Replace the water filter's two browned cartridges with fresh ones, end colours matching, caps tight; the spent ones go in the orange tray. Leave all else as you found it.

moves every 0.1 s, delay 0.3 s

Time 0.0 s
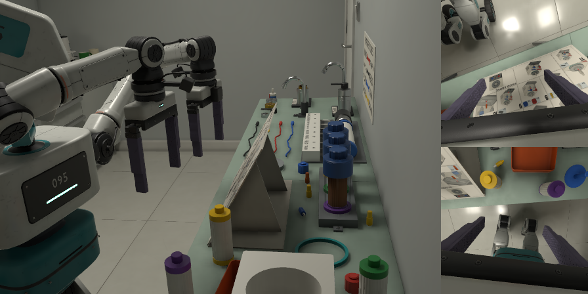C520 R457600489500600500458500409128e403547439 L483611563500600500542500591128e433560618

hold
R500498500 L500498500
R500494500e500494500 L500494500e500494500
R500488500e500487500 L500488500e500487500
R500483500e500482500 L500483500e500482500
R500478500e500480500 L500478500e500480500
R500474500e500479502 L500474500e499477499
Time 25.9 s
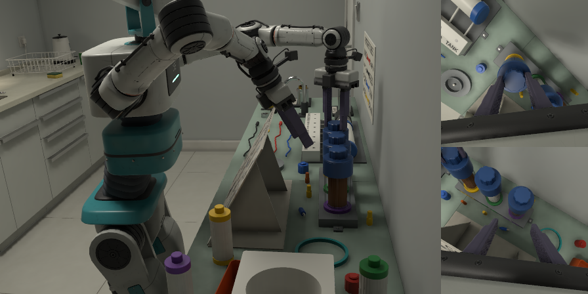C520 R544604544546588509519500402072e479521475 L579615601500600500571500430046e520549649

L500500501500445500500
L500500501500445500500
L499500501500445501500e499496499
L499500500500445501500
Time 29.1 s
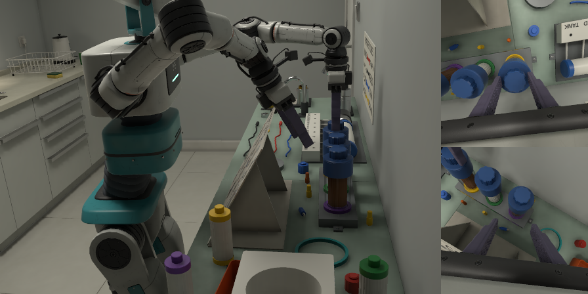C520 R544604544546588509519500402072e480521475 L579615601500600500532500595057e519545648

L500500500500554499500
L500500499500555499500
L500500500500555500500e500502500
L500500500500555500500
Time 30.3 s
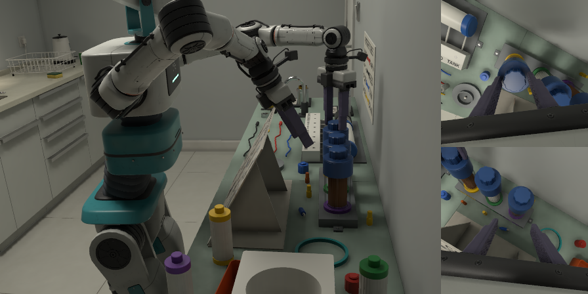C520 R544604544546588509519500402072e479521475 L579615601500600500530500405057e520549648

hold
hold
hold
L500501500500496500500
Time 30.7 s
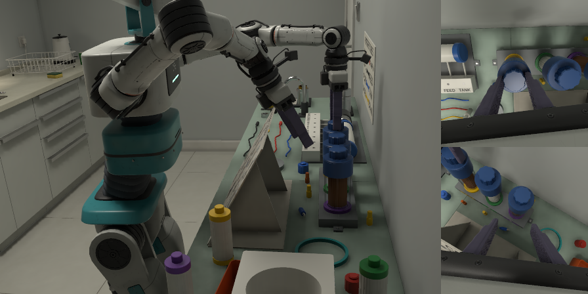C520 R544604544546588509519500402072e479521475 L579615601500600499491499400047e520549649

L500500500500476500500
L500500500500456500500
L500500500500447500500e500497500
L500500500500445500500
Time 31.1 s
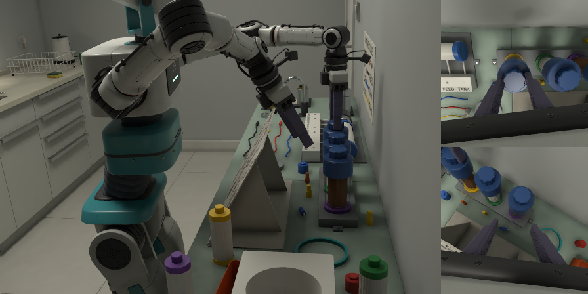C520 R544604544546588509519500402072e479521475 L579615601500600499499499400046e520549649

L500500500500445500500
L500500500500446501500e500495497
L500500500500446501500
L500500500500445501500
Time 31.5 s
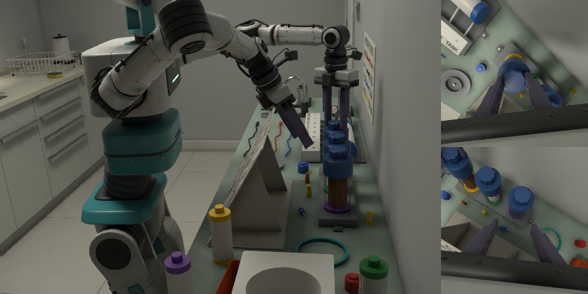C520 R544604544546588509519500402072e479521475 L579615601500600499571499429046e520548649

L500499500500445501500
L499499500500445501500e500498498
L499499500500445501500
L499499500500445501500e498494498
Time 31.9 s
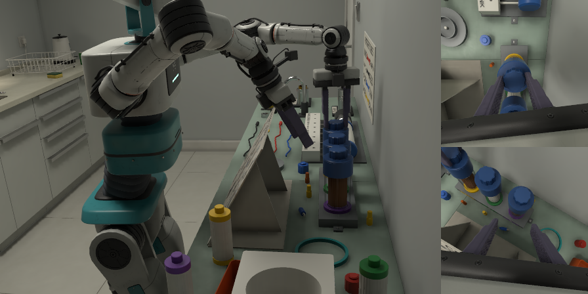C520 R544604544546588509519500402072e479521475 L579615601501600500600499505046e520547648

L499499500499445501500
L499499500499445501500
L499499500499445501500
L499499500499445501500e499496499
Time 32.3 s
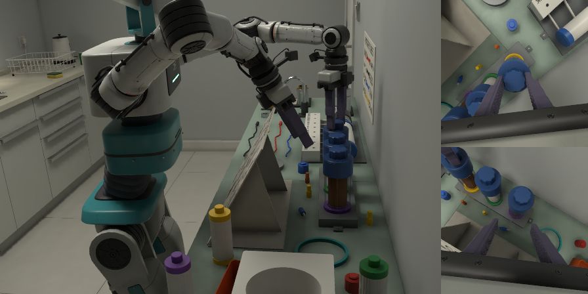C520 R544604544546588509519500402072e479521475 L579615601501600500563499578046e519545648

L499499500499445501500
L499499500499446501500
L499499500499446500500e499495500
L499498499499445500500
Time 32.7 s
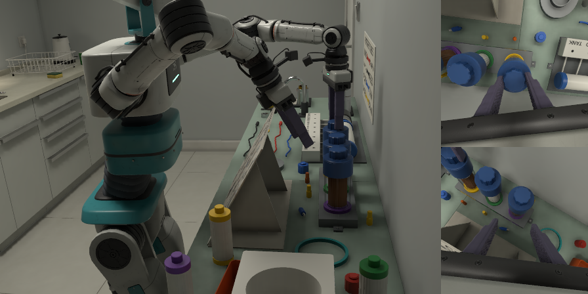C520 R544604544546588509519500402072e479521475 L579615602500600501484499599046e519544647

L499497499499445500500
L499496499499445500500e498493500
L500497500499445500500e498492499
L500498500500449500500
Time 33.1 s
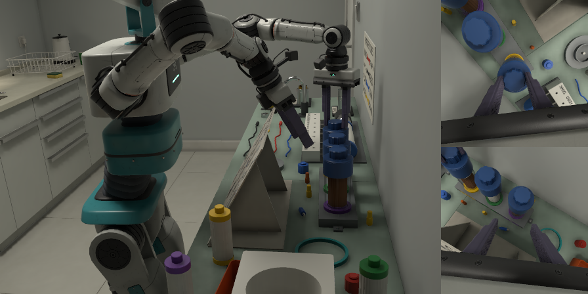C520 R544604544546589509519500402072e479521475 L579614602500600501416500554046e519543646

L500499500500469500500
L500499500500489500500
hold
hold
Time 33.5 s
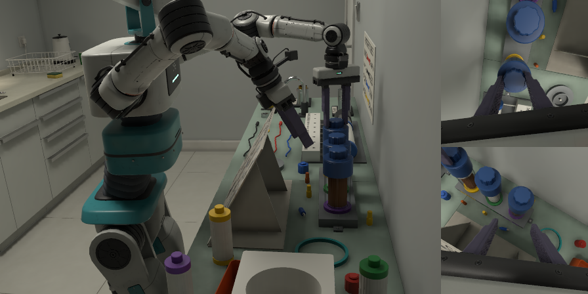C520 R544604544546588509519500402072e479521475 L579613601500600500402500481046e518540646

L500489500
R501500501 L500477501
R505500508500499500500 L500468506
R510501518500497500500 L498467515500498500500
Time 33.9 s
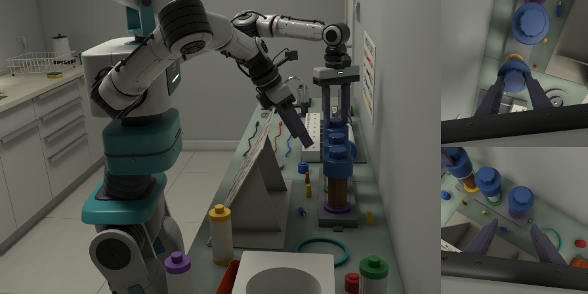C520 R544604544546588509519500402072e479521475 L579613602500600500403500477046e518540646

R517503530500496500500 L497478532500495500500e492484524
R523503539500495500500 L496492546500493500500e490488536
R526503543500494500500 L495498552500492501500e489494539
R525503544500493500500 L495499553500492501500e487497538
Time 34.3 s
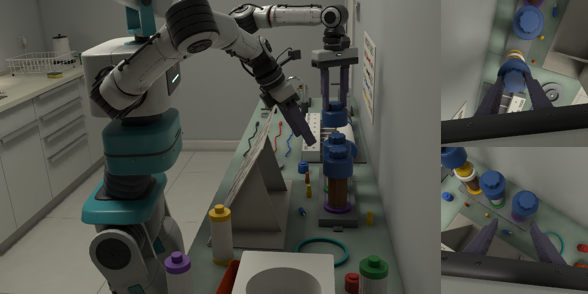C520 R547604549545589510522500402072e482521478 L578599606500600500403500475046e517535648

R525503543500493499500 L495499552500492500500e486498536
R525502543501493499500 L495498552500492500500e486500533
R525502543501494499500 L494498553501492501500e486501530
R526502543500494499500 L495499552501492501500e485501527
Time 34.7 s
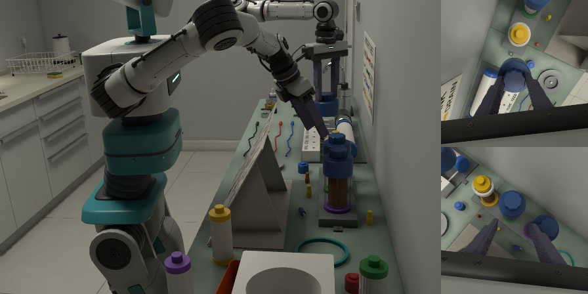C520 R559606568543589514531500405072e494523494 L577598629500600499407500463046e512531665

R526503543500493499500 L495499552500492500500e486502525
R525503542501493499500 L495499551500492500500e486503523
R522506537501495499500 L496499540501493500500
R518508529501496499500 L497499528501495500500
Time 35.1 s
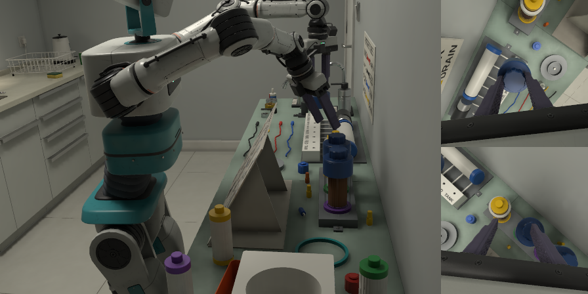C520 R571607587542589518540499408072e503529510 L575598652500600499412500452046e506531679

R511506516 L499499514
R504502504500499499500
hold
hold
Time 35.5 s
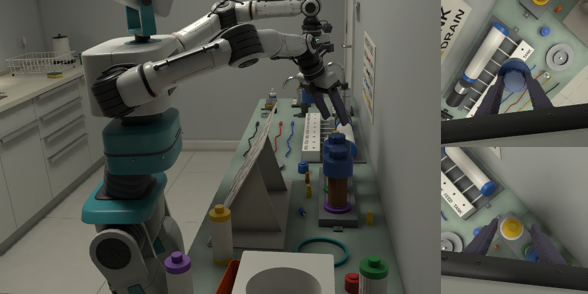C520 R580610602541589522547500412072e507539527 L574598669500600499417500444046e501533687

R501511500
R501522501
R500526501
R500524500
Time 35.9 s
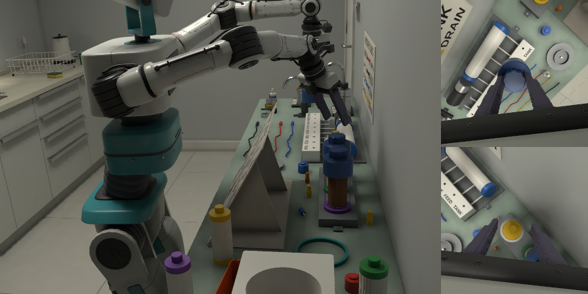C520 R580611602541588522548500412072e507540528 L574597669500600500417500444046e501533687

R499519500
R500512500
hold
hold
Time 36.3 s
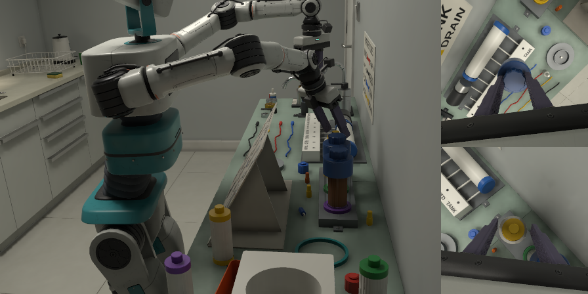C520 R580622602541588522548500412072e508545529 L574597669500600500417500444046e501533687

R500500500
R500500500500500499465
hold
hold
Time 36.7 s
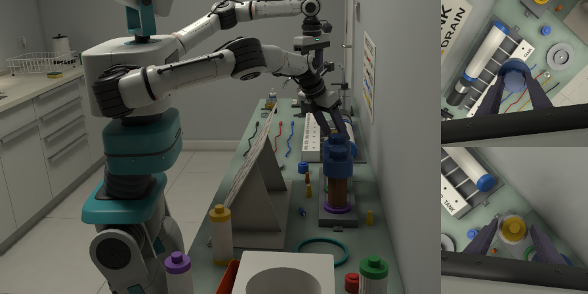C520 R580624602541588522547500412072e509546529 L574597669500600500417500444046e501533687

hold
hold
hold
hold
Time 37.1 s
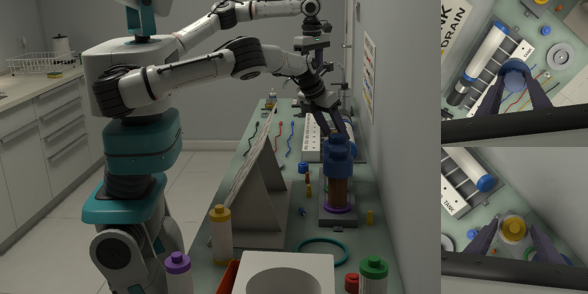C520 R580624602542588522548499412062e509546529 L574597669500600500417500444046e501533687

hold
hold
hold
L499500490500503500500
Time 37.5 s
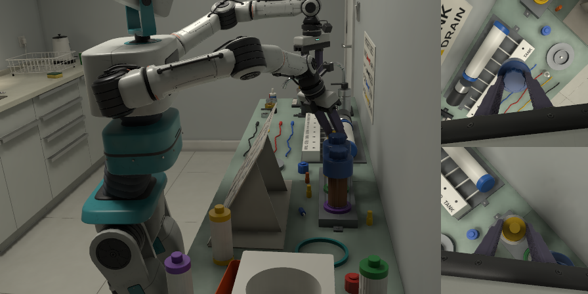C520 R580624602542588522548499412050e509546529 L574597669500600500417500444046e501533687

L498500477500506500500
L498500463500509500500
L497499454500511500500e508494485
L497499460500510500500e507494486
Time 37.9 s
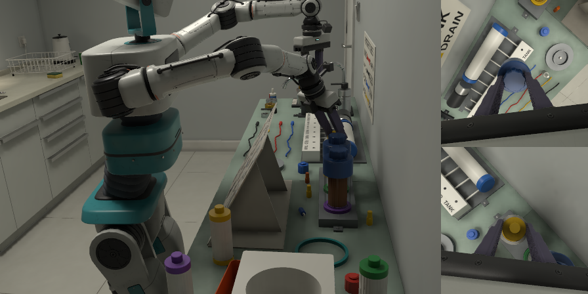C520 R580624602542588522547499412050e509546529 L574598666500600500415500447046e501533687

R500498499 L498499472499507500500e505496490
R500489500 L499500485
R500476501 L500500496500501500500
R500461500
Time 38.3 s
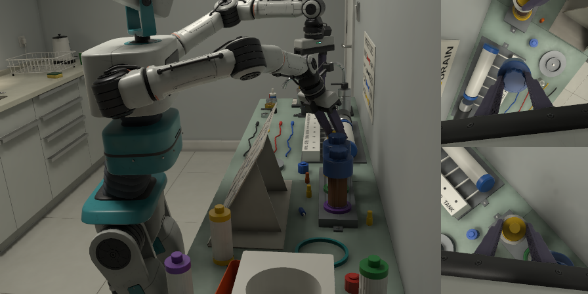C520 R580624602542588522547499412050e509546529 L572597648500600500409500460046e504531681

R500449500 L500500501500500500500
R499445500e492474501
R499446499e491474502
R497449492500502500500 L499499500
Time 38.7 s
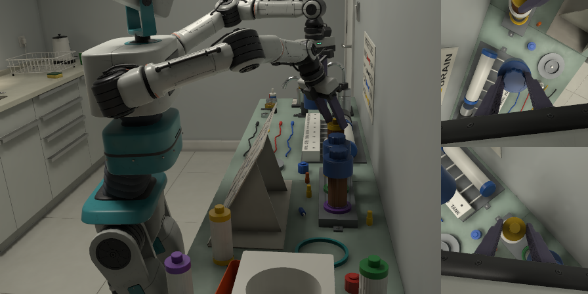C520 R580611602542588522547499412050e508541528 L572597646500600500408500461046e505530680

R494454483500505500500
R491462471501508500500
R487471462501510500500
R485484454500511500500
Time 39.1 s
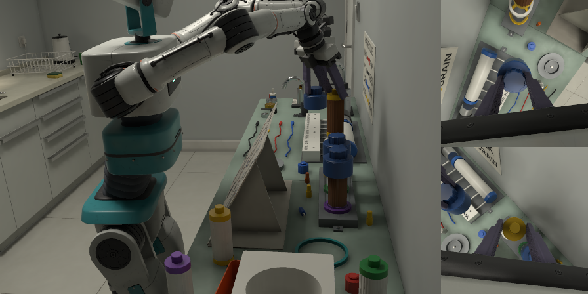C520 R579588600542588521545499411050e504530528 L572598646500600500408500461046e505530680

R483494450499511501500
R482499448500511501500
R482500447500511501500e481488460
R482501448500511501500e479490462
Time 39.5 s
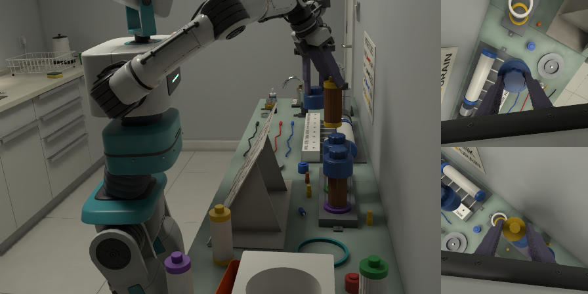C520 R573577582546588515531500405050e498520514 L572597646500600500408500461046e505530680

R482501448499511501500e478493463
R482501447499511500500e477497464
R482500448500511500500e476499465
R482503448500511501500e476502466
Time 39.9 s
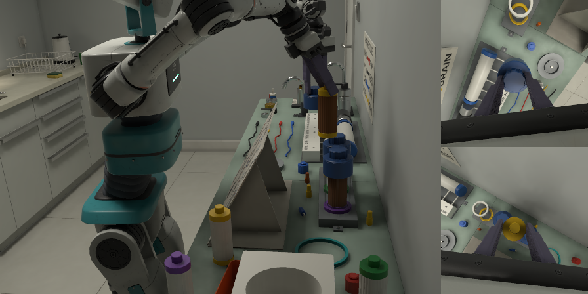C520 R564577559547588508515501401050e490515495 L572597646500600500408500461046e505530680

R482506448500511501500e476505468
R482510449499511501500e475508469
R482513450499511500500e476511471
R482515451500511500500e475514471
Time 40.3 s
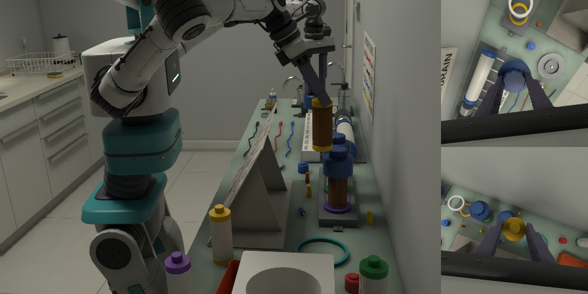C520 R557578539548588501500501400050e478515479 L572597646500600500408500461046e505530680

R482517451500511501500e475517472
R482518451500511501500
R483518451500511500500e476530473
R483517451499511500500e475531475
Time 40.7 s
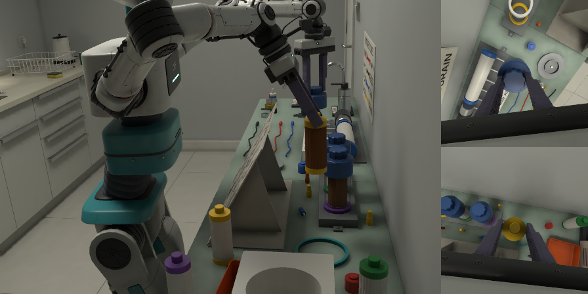C520 R547584514547588492482501402050e466520466 L572597646500600500408500461046e505530680

R482517451499511501500e475533478
R482517451500511501500e473537480
R482518451500511500500e471535484
R482518451499511500500
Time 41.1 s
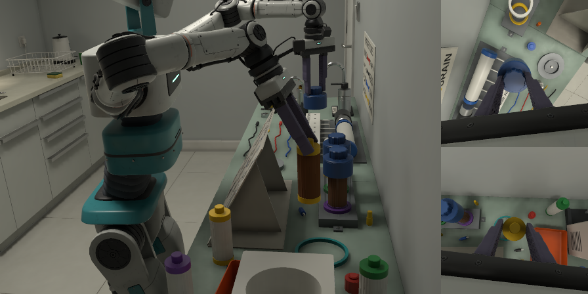C520 R539592492545588484465500406050e455532454 L572597646500600500408500461046e505530680

R482517451499511500500
R482518451500511500500
R482517453500511500500
R486513462500509501500
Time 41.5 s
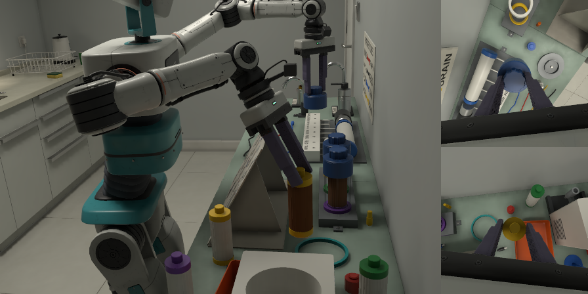C520 R530601471541588477450500413050e441548447 L572597646500600500408500461046e505530680

R490509473499506501500
R495504486499503500500
hold
hold
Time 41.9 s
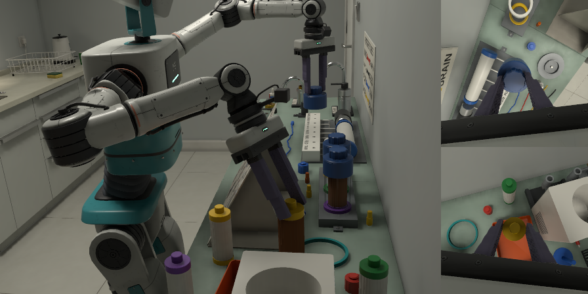C520 R523607452537588471438501421050e430560445 L572597646500600500408500461046e505530680

R500500501
hold
hold
R500509500
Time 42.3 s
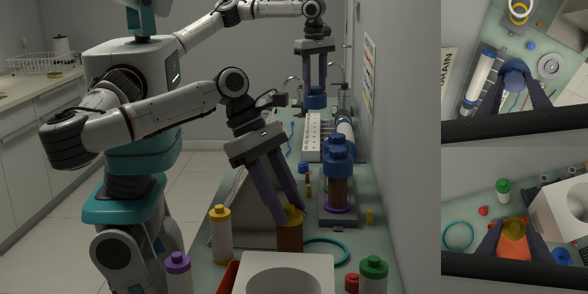C520 R522608450537588470437500422050e428562445 L572597646500600500408500461046e505530680

R499519500
R499531501
R499538501
R499535500
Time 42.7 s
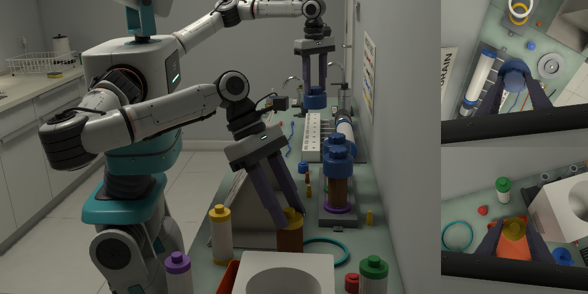C520 R522611450537588470437500422050e428562445 L572597646500600500408500461046e505530680

R499526500
R499516500
R499509500500500500526
hold
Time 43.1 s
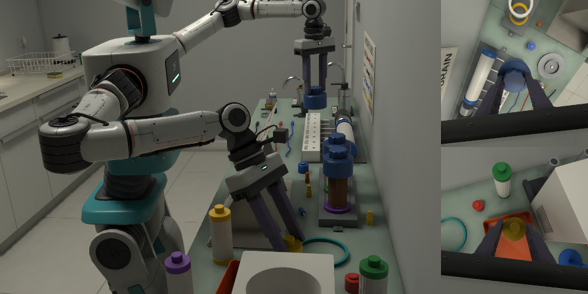C520 R522626450537588470437500422050e426564445 L572597646500600500408500461046e505530680

hold
hold
hold
hold
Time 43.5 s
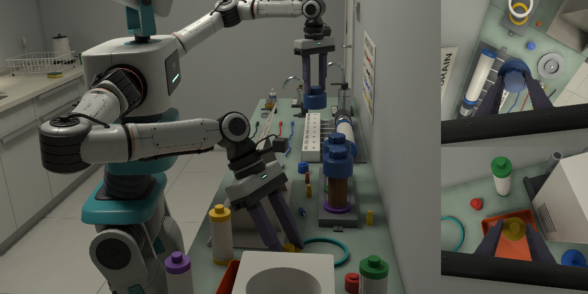C520 R522629450537588470437500422050e426564445 L572597646500600500408500461046e505530680

hold
hold
hold
R500488500
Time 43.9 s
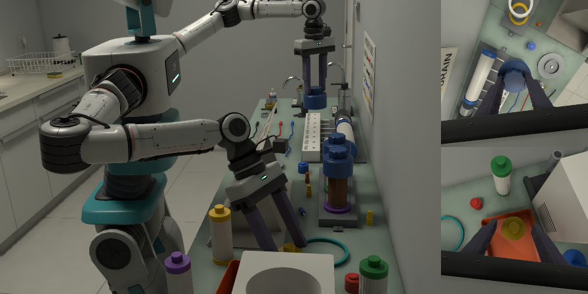C520 R522630450537588470437500422076e426564445 L572597646500600500408500461046e505530680

R499476502501501500500
R493472510504506500500
R487475519508513501500
R478486531513521502500
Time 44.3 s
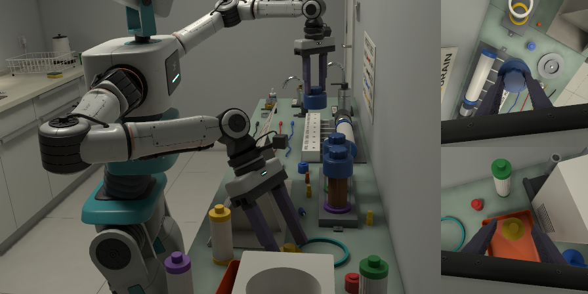C520 R522626450537588470437500422076e426564445 L572597646500600500408500461046e505530680

R472497541516527502500
R469502545517530503500
R468503545516532505500
R468503545515532506500
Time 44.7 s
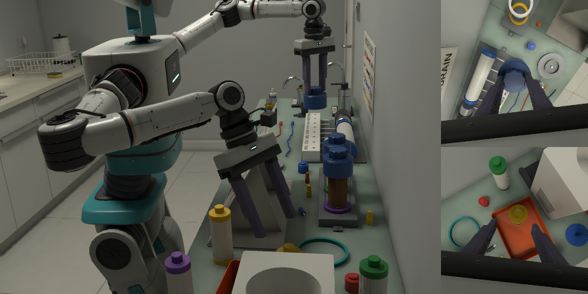C520 R514618461530592476420510441076e427563445 L572597646500600500408500461046e505530680

R468503546514532506500
R468503547513533507500
R469503545511532508500
R474502536508526508500
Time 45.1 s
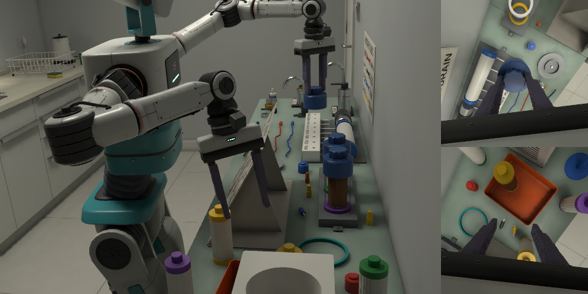C520 R501618481515598488402514488076e430560445 L572597646500600500408500461046e505530680

R481501526506518506500
R490501514504510503500
hold
R500500501
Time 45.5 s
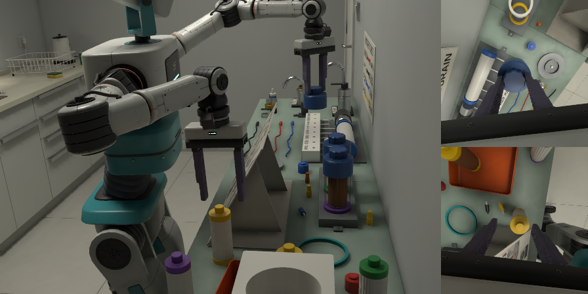C520 R489619499502600497405503531076e436556445 L572597646500600500408500461046e505530680

hold
hold
hold
R500511499
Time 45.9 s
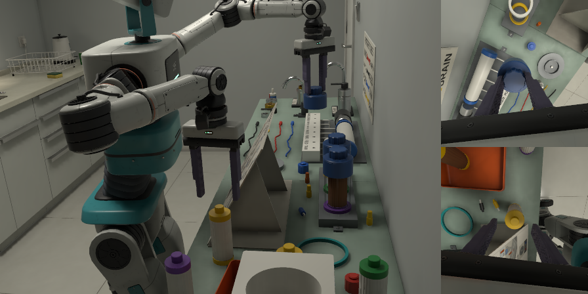C520 R488619501500600500407500537076e437555445 L572597646500600500408500461046e505530680

R500522499
R499524499
R500521500
R500516500
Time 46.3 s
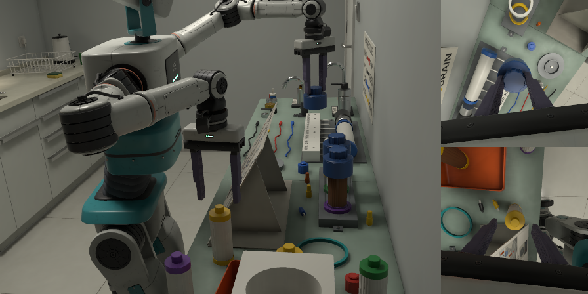C520 R488623501500600500407500537076e437556445 L572597646500600500408500461046e505530680

R500510500
R500505500
hold
R500500500
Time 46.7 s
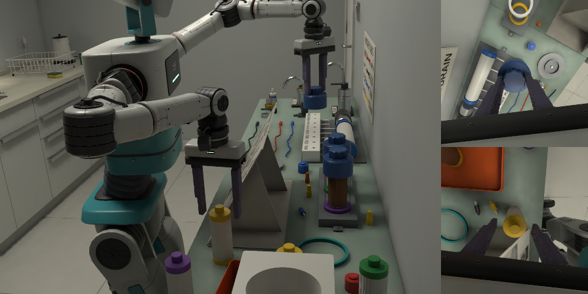C520 R488631501500600500407500536076e437558445 L572597646500600500408500461046e505530680

R500500500500500500461
hold
hold
hold
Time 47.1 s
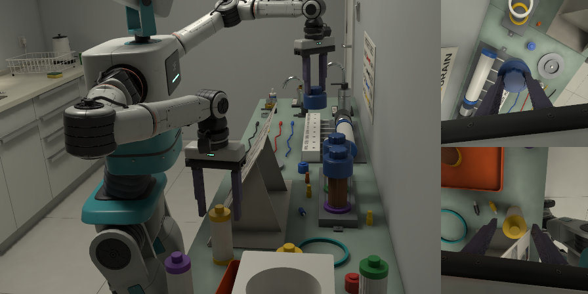C520 R488632501500600500407500536076e437558445 L572597646500600500408500461046e505530680

hold
hold
hold
hold
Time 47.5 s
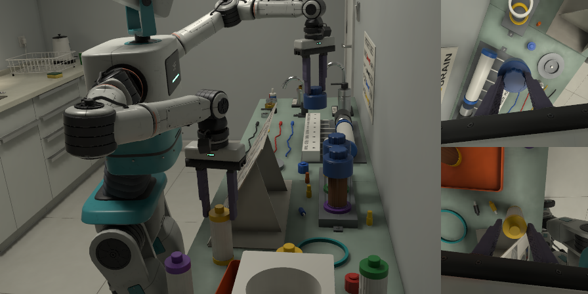C520 R488632501500600500407500536055e437558445 L572597646500600500408500461046e505530680

hold
hold
R500489500
R501477500
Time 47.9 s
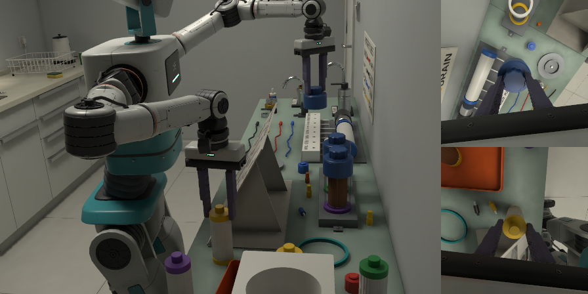C520 R488632501500600500407500536049e437558445 L572597646500600500408500461046e505530680

R501465500500499500500
R503456499500498500500
R510456499500494501500
R519463498500488501500e518481504
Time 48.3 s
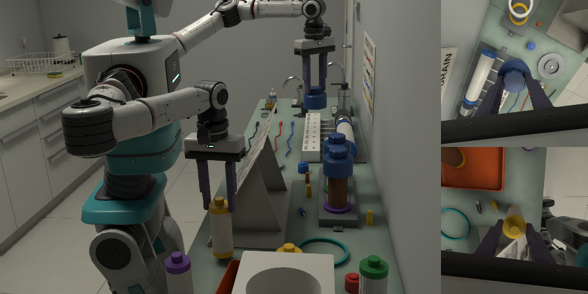C520 R488625501500600500407500536049e437557445 L572597646500600500408500461046e505530680

R531471496499481500500e522476506
R540478495499475499500
R544482496500472500500
R546483498500471500500
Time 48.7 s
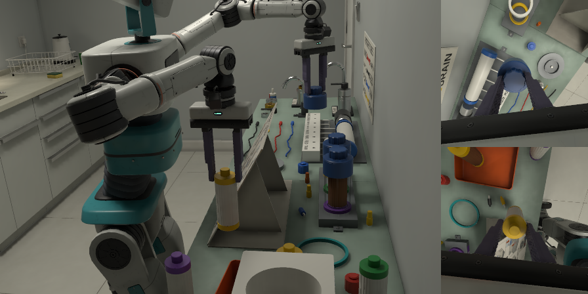C520 R494607500500600500403500523049e441552446 L572597646500600500408500461046e505530680

R545483504500470499500
R543484511500470499500
R541484518500470499500
R539483524500470499500e535483526
